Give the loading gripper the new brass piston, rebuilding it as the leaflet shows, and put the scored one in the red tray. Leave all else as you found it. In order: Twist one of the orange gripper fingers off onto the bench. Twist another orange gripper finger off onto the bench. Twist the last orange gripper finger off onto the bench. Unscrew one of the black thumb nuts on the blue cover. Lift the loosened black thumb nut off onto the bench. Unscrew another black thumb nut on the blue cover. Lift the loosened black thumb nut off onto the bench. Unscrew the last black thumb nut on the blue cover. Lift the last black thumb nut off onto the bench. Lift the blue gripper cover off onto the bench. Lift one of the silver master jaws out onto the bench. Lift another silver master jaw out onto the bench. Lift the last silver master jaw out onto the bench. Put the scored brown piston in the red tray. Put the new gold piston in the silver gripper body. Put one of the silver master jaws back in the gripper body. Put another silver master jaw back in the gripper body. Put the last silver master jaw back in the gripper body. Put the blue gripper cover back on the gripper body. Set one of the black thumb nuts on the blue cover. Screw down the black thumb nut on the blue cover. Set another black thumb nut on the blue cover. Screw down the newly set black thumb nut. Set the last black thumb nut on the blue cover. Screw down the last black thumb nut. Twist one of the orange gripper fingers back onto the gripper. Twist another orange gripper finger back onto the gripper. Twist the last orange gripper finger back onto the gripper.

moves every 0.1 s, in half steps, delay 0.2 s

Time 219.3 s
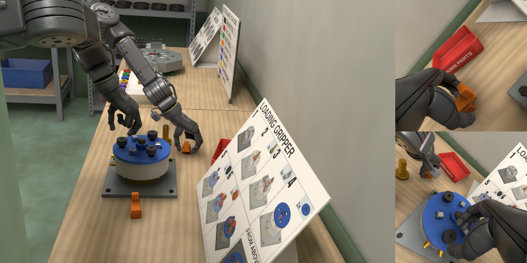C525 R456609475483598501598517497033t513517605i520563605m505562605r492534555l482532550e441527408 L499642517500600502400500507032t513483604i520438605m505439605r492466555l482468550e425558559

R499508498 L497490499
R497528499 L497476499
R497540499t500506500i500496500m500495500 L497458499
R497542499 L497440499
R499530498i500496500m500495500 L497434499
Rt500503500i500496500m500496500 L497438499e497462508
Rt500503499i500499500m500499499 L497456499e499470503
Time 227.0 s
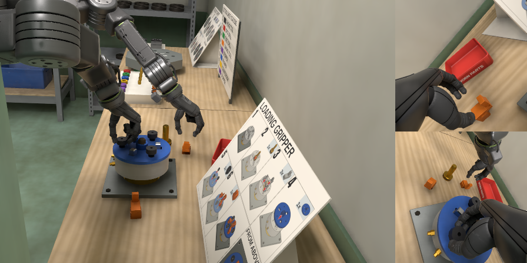C525 R456616475486598488573518566022t514523604i520558605m505558605r492534553l482533548e442534399 L499628517500600502400500507032t513483604i520438605m505439605r492466556l482468550e424549562

R498498501503376501500r500500498l501500498e505540488
R497498499503374501500t498512497r499500498l500500498
R496498500503366501500r499500498
R495498498501358502500e513580525
R495498498501352502500r500501498l500501499e515562551
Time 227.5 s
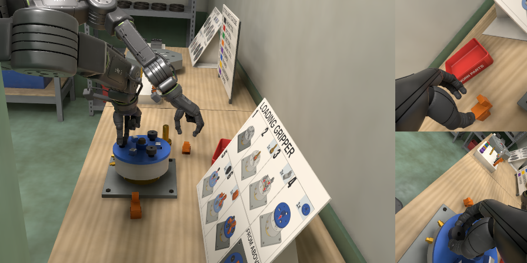C525 R456616475505598482478518596022t515523604i520558605m505557605r492534550l483533545e442541396 L498628517500600502400500507032t513483604i520438605m505439605r492466556l482468550e424549562

R495498498502378504500t498507498i500496499m500495498
R496498500502468504500t500501500i500499500m500498500r500500501l501500500e505512518 Le504500498
R498498501501560502500t500499500i500501500m500501500l500499501
R500498500500622500500t500499500i500502500e489456458
R500498500500640500500t500498500i500502500m500502500
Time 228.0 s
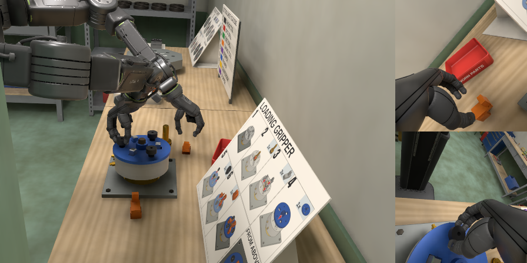C525 R456616476513598489426517565023t515522604i520558605m505557605r492534549l482533545e444548402 L499628517500600502400500507032t513483604i520438605m505439605r492466556l482468550e424549562

R500498500501638502500t501499500
R498496501503632501500
R497496499503624501500e491440509
R497496499503620501500t500499500i500499500m500501500l501500501e498488501
R499498498503624501500r500500501
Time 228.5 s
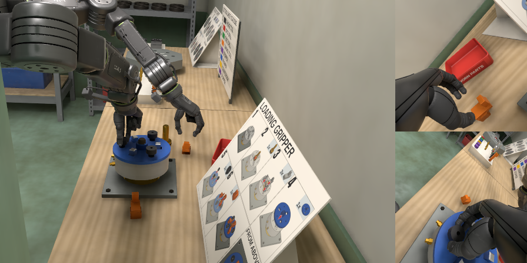C525 R456616475496598482523518596027t515520604i520560605m505560605r492534550l482532545e441532397 L499628517500600502400500507032t513483604i520438605m505439605r492466556l482468550e424549562

R501500497502634499500t499499500r500500502l500500502
R503500496499644498500t498504500i500497501m500495500r500500505l500500504e513526538
R501498497499648498500e514516561
R499498498499612498500t499502499i499500500m500499499e509498556
R498498501499522498500t501507498i499499499m500499499r500501500l500501500
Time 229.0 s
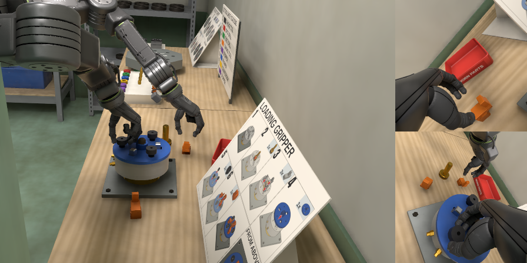C525 R456616475483598494593518533025t513521605i520558606m505557606r492533554l482532549e442536401 L499628517500600502400500507032t513483604i520438605m505439605r492466556l482468550e424549562

R498498501499432498500t503513497i499496499m500496498r500500498l501500498e494488476
R497498499500374500500t503513497i500495499m500495498
R497498499502358499500t502513497m500495498r500500498l501500498e487480455
R497498499502362499500t500513496i499495498m500494498r500500498l501500498
R496498502502370499500r500500498
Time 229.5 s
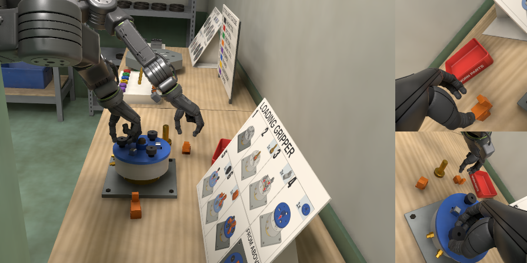C525 R456616475485598490582518555022t515523604i520558605m505557605r492534553l483532548e442534401 L499628517500600502400500507032t513483604i520438605m505439605r492466556l482468550e424549562

R496498502502374499500t498511497r500500498l500500498
R496498502502376499500r500500498l500500498e507552487
R496498500503372501500
R496498500501362502500i500495499r500500498l500501498
R495498498501354502500e515572537
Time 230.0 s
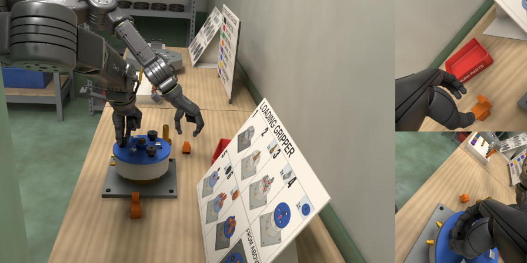C525 R456616475500598482502518598022t515523604i519558604m505557605r492534550l483533545e441535396 L499628517500600502400500507032t513483604i520438605m505439605r492466556l482468550e424549562

R495498498502350504500
R495498498502378504500i499494499r500501499l500501499
R495496498502424504500
hold
hold
